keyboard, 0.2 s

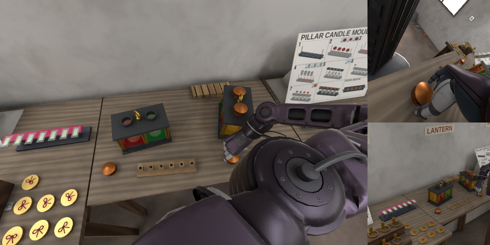R 177 554 235, 0 100 1, -86 0 -50, 38, tips 12 4 105, 13 73 105, 6 37 62, -8 34 55, -18 33 50. Base. Head -40 55. Camera 580, 0 82 57, 100 0 0

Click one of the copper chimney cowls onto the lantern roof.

> f1 x5 thumb -1 1 0 index 0 -2 0
